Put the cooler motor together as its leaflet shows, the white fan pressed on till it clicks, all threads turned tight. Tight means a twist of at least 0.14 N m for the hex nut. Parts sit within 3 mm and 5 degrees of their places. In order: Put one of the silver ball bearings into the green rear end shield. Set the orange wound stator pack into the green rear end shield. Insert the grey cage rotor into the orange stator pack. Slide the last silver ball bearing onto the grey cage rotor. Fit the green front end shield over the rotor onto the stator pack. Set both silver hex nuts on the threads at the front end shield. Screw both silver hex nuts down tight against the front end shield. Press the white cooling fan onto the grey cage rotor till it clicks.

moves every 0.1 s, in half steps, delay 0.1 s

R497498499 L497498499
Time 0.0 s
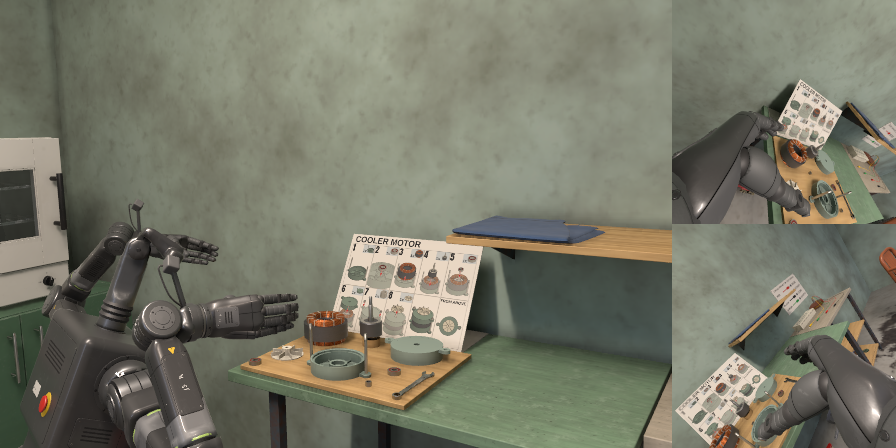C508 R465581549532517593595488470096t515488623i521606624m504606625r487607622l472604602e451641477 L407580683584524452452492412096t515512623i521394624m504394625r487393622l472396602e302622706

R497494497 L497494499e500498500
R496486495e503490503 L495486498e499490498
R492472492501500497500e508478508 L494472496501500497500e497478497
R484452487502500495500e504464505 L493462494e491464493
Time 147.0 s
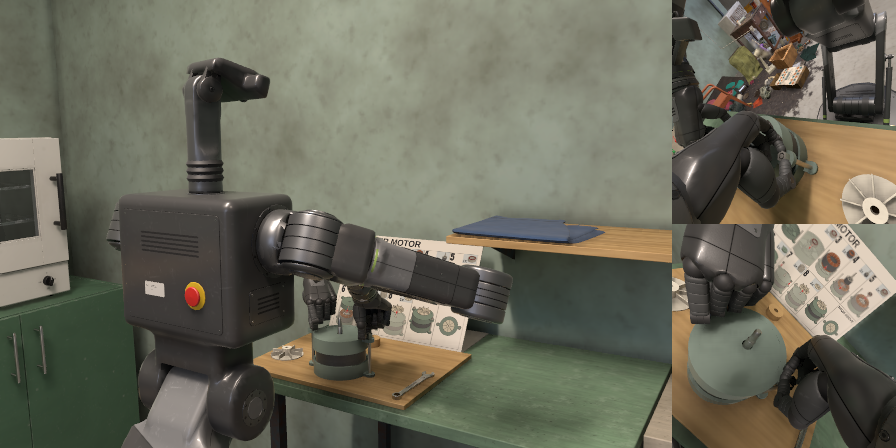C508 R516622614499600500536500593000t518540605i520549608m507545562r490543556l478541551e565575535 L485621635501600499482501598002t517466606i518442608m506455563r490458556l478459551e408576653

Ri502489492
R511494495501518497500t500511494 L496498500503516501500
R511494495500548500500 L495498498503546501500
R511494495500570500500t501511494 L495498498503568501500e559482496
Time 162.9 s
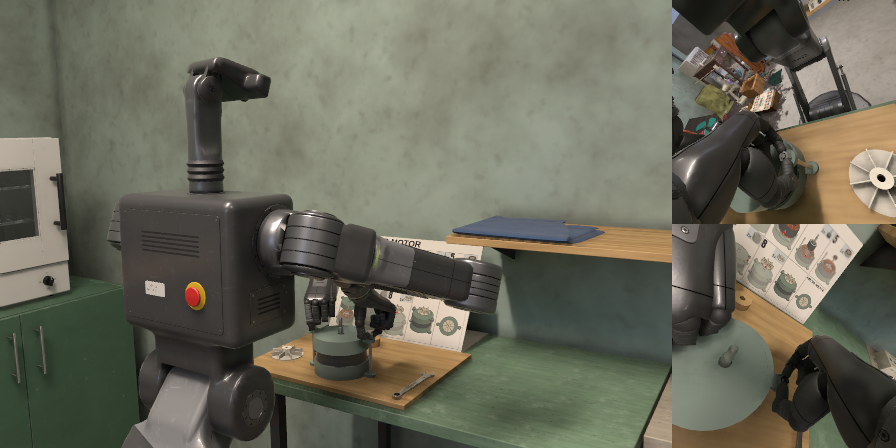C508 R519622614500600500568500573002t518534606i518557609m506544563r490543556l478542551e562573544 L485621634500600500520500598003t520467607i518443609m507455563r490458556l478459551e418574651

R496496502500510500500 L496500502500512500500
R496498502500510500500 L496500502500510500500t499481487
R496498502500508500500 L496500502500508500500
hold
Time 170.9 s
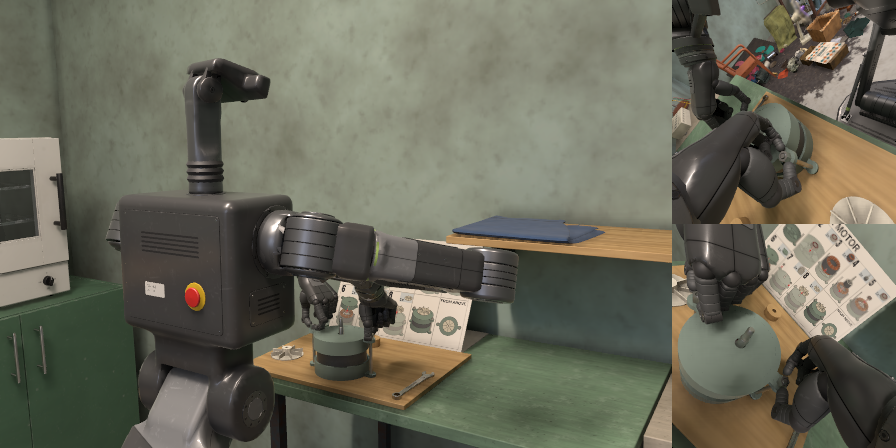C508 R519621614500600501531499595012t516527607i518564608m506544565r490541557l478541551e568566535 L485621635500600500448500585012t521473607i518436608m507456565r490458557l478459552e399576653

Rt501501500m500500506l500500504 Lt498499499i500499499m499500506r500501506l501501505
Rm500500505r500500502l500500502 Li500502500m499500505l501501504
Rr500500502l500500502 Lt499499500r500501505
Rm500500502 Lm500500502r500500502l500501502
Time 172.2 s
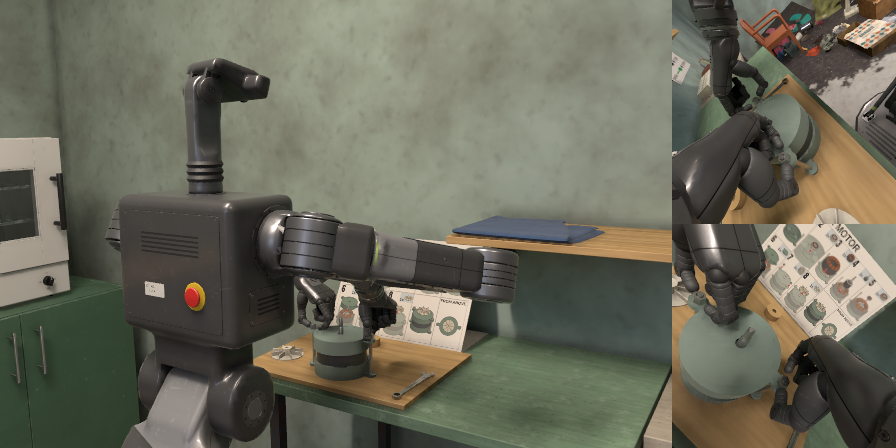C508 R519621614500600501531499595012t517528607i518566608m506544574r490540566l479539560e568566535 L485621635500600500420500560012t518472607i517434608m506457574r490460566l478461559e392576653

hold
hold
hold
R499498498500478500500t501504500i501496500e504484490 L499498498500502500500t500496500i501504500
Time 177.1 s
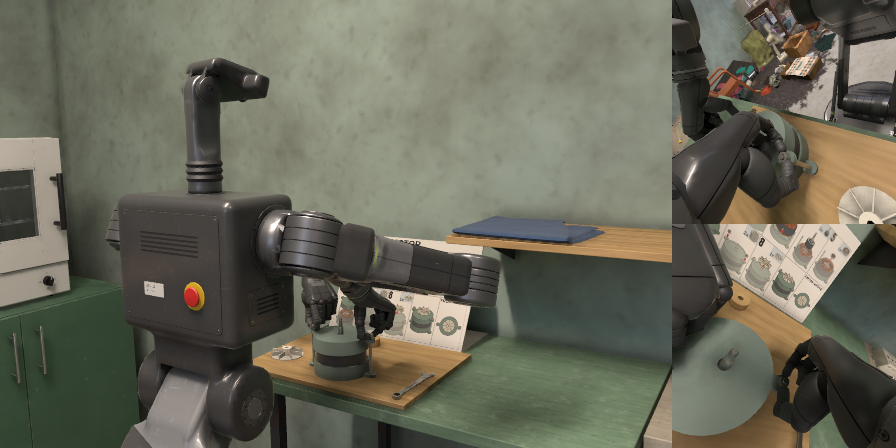C508 R519622614500600500569499572006t515531607i518560609m507545562r490542556l478542551e563571545 L485621634500600500468500595006t520469607i519441609m506455563r489457556l478458551e405576653

Rt501495499m500499506r500499503 Lt498505499i499490498m500502507r500502506l500501503
Rt501498499m500500507r500499507l501498506 Lt498501499i499494498m500502507r500501505l501502505
Rt501502500m500500506l501500504 Lt498498499i500500499m500500506l500501504
Rm500500505l501500502 Li500502501m500499505r500500502
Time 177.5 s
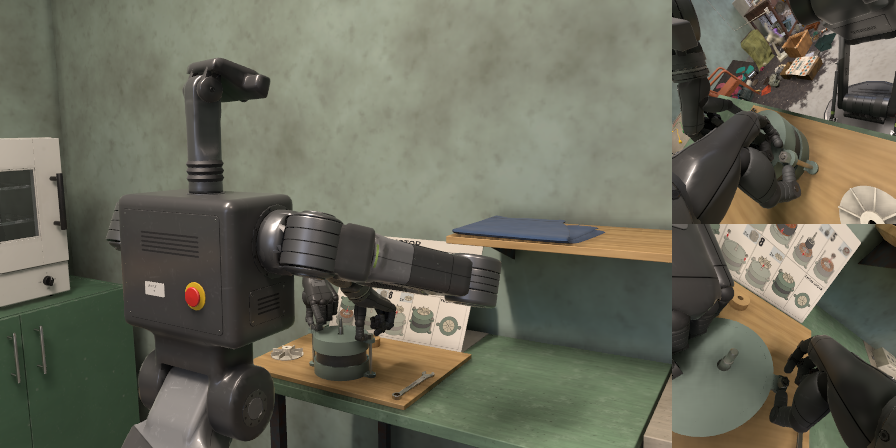C508 R519622614500600500569500572015t516525606i518566608m507544568r490541560l478540554e563571545 L485621634500600500468500595015t518475606i517432607m506457569r490459561l478460554e405576653

Rt501502500i500499500m500499504r500500502l500500502 Li500502501r500500502l500500502
Rr500500502 Lt500499500
Rm500500501l500500502 Lr500500502l501500502
hold
R499498498500492500500r500500501 L499498498500498500500r500500502
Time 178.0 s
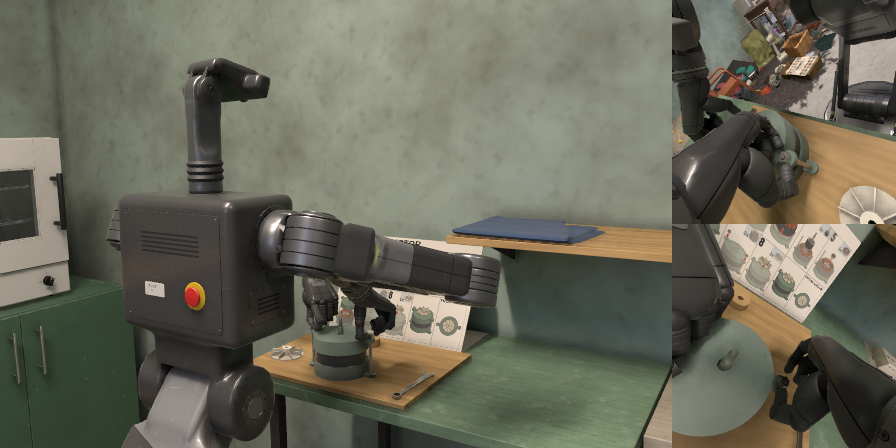C508 R519622614500600500569500572011t517528606i518566608m507543574r490541565l478540558e563571545 L485621634500600500468500595012t517472606i517434608m506457574r490459564l478460558e405576653

R499498498500458500500l500499501 L497498499500486500500r500501501l500500501
R500498500500418500500e535462433 L497498499500472500500
R499498498500392500500 L497498499500462500500r500501501
R497496499500386500500l501500500 L499498498502460499500
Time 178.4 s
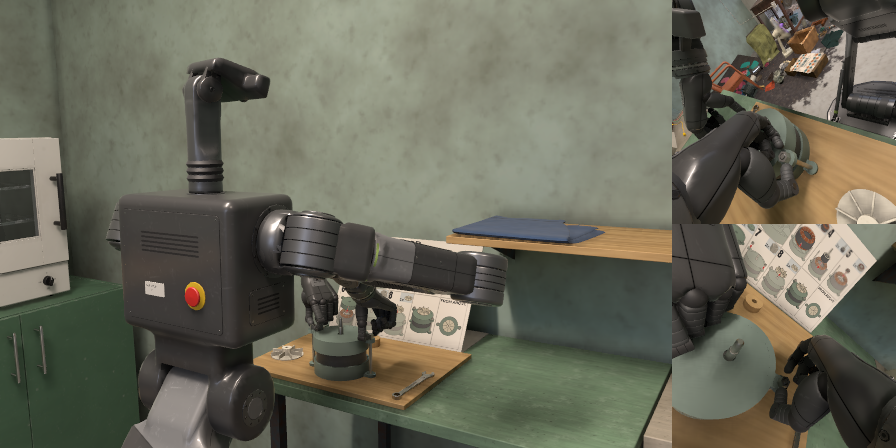C508 R519622614500600500550500587011t517528606i518566608m507543574r490541566l478539560e566568539 L485621634500600500460500592012t517472606i517434608m506457574r490460565l478461559e403576653

R497498499500390500500e524446449 L499498498500464500500
R498496501501402502500 L498498501499468498500
R498496501501410502500 L498498501499470498500
R498496501501418502500 L497498499500472500500
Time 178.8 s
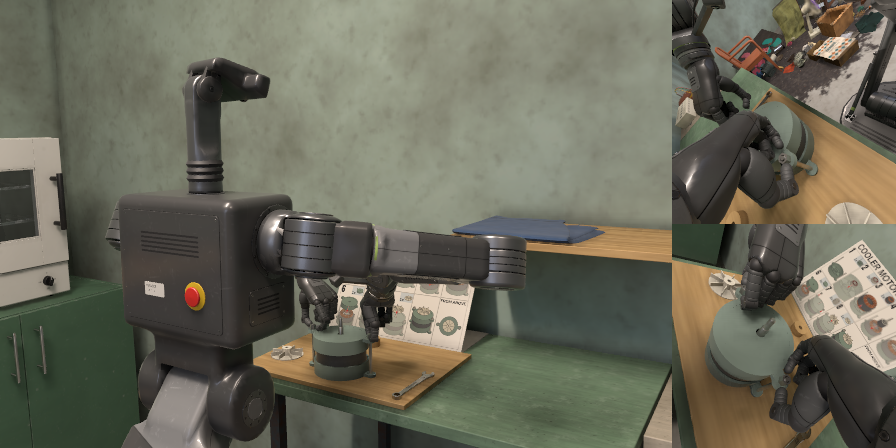C508 R519622614501600499481501598011t517528606i518566608m507543574r490541566l479539560e570558529 L485621634500600500439500579012t517472606i517434608m506457574r490460566l478461560e397577653

R498496501503422501500 L497498499500474500500e479490502
R498496501503434501500 L497498499500478500500
R498496501503460501500
R497498499500484500500
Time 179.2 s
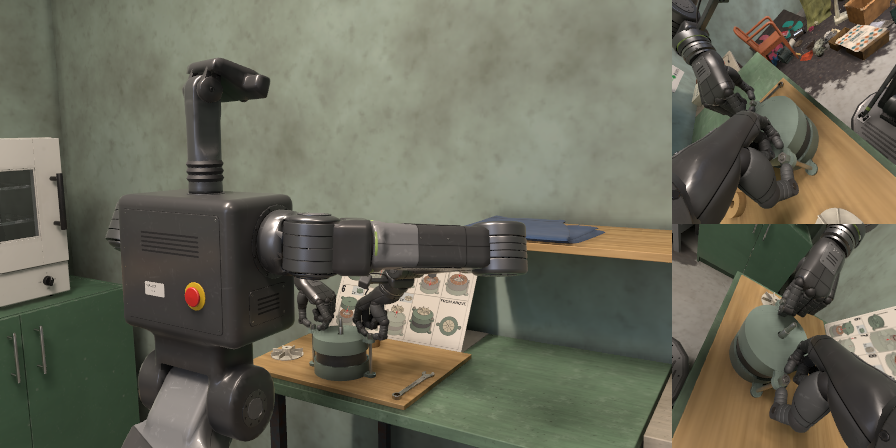C508 R518621614500600500436500577011t517528606i518566608m507543574r490541566l479539560e571553531 L485621635500600500426500567012t517472606i517434608m506457574r490460566l478461560e392575653

R497498499
hold
hold
hold
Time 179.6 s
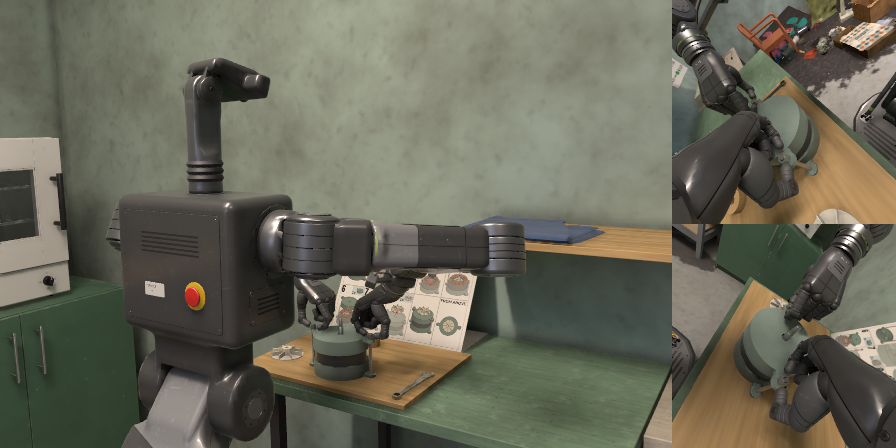C508 R518621615500600500431500572011t517528606i518566608m507543574r490541566l479539560e570554532 L485621635500600500425500566012t517472606i517434608m506457574r490460566l478461560e392575653

R499498498500502500500t500504500i500496500 Lt500496500i501505500
R499498498500504500500t500505500i500495500 L500498500502502499500t500495500
R499498498500506500500i501495500 L499498498502504499500i501505500
Ri501495500 L499498498500506500500t500499500i500505500
R499498498500504500500t500501500i501495500e501490502 L499498498500506500500t500503500i500505500
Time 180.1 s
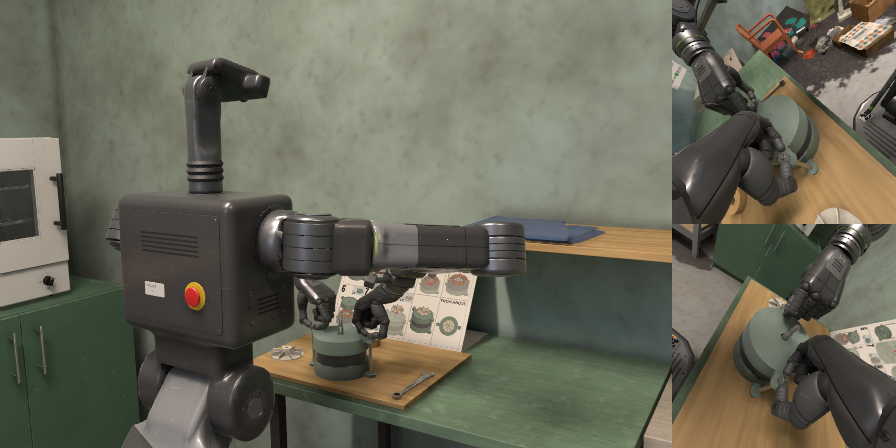C508 R518621615500600500433500574004t517533606i518561608m507543574r490541566l479539560e570554531 L485621635500600500426500567006t517468607i518439608m506457574r490460566l478461560e392575653

R499498498500508500500t500498500i500495500e502488499 L499498498500508500500i500506500
R499498498500518500500t500501499i500497498e501492497 L499498498500516500500i501506500
R499500498500528500500t501510494i502490493m500500497r500500497l500500498 L499498498500528500500t500499500i500501499
R501498497502532499500t503518490i504484488l500500497 L497498499500532500500t500494498i501505496m500500499r500500499l501500499
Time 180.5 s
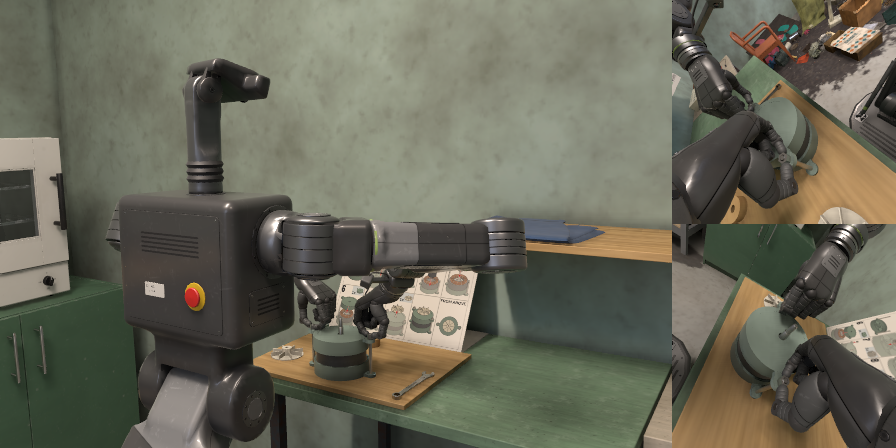C508 R518621615500600500438500579003t517533606i518558608m507543574r490541566l479539560e571552531 L485621635500600500432500573006t517471606i518444609m506457574r490460566l478461560e394576653

R501498497502532499500t503518490i504482487m500500497r500500497l501500497 L497498499500532500500t501487494i502511491m500500497r500500497l501500497
R499498498500522500500t503519489i504480487m500500497r500500497l501501497 L497498499500522500500t502483491i504516489
R499498498500514500500m500500497r500500497 L498498496500514500500t501483491i502518487m500500497r500500497l501500497
R499498498500508500500m500500497r500500497l500500498 L499498498500508500500t502482490i501519486m500500497r500500497l501500498
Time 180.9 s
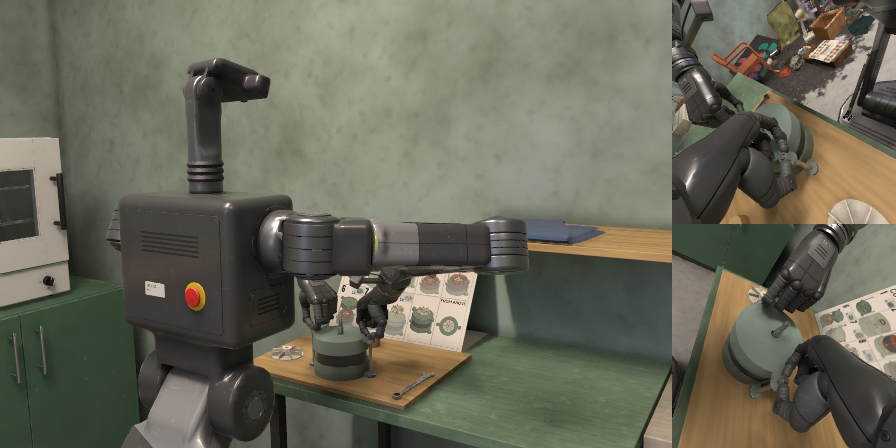C508 R518621615500600500453500588002t517534606i519558608m507544569r490540562l479540556e571552530 L485621634500600500446500584003t517467606i521443609m506457571r490460563l479461557e398576653

R499500498500506500500i504480486m500500497r500500497l500500498 L500500500500506500500t503482489m500500497l501500498
R499500498500506500500 L502500499500506500500m500500497r500500497l500500498
R499500498500506500500m500500497r500501497l500501498 Lm500500497l500500498
R499500498500508500500 L499500498500504500500m500500497r500499497l500500498
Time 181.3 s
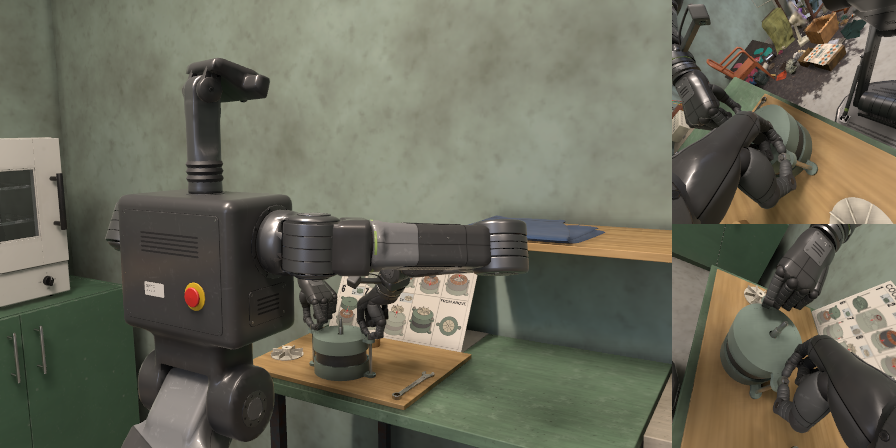C508 R518621614500600501457499590002t516534606i519558609m507544566r491540559l479540553e571553530 L485621634500600500450500587003t517467607i518443609m506456567r490460560l479460554e399576653

L499500498500506500500
R500500500499506498500m500501498r499501499l500501499 L501500497500506500500m500499497r500499498l500499498
R500500500499506498500 L499500498500506500500
R500500500500508500500 L499500498500506500500
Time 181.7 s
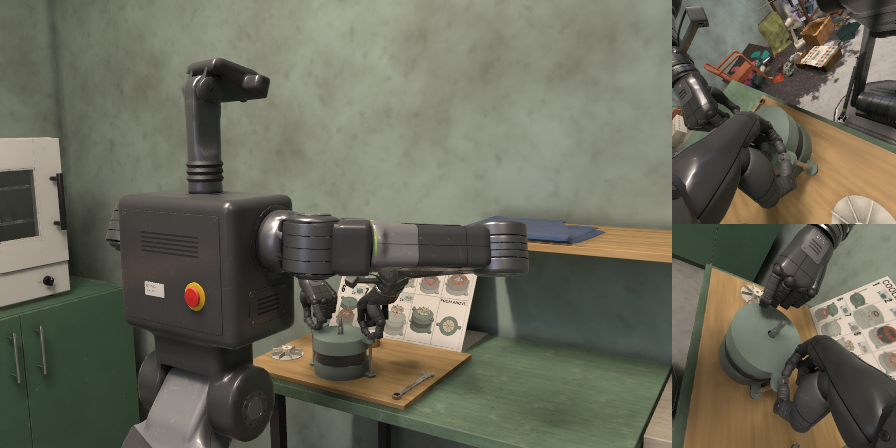C508 R518621614500600500460500592002t516534606i518558609m507544563r490542557l478541552e571553529 L485621634500600500453500588003t518467607i518443609m506456564r490459557l478460552e400576653

R502500499500508500500t505520488r500501499 L499500498501506502500r500499499l500499499
R502500499500506500500 L499500498501506502500
R502500499500506500500 L499500498500506500500
R499500498500506500500 L499500498500506500500r500498499
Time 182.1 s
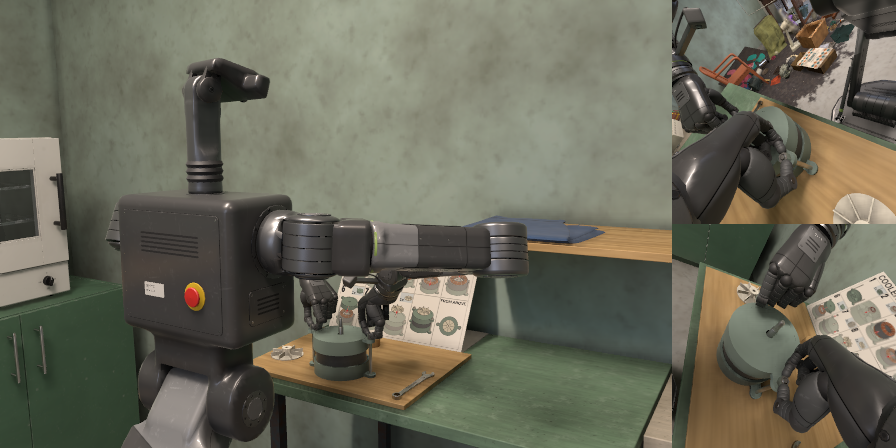C508 R518621614500600500464499593002t516534606i519558609m507545563r490543556l478542551e571554529 L485621634500600500456500590003t519467607i518443609m506455563r490459556l478459551e401576653

R499500498499508498500 L499500498500506500500
R499500498499508498500 L498500496500506500500
R499500498500506500500 L498500496500506500500
R499500498500506500500 L498500496500506500500
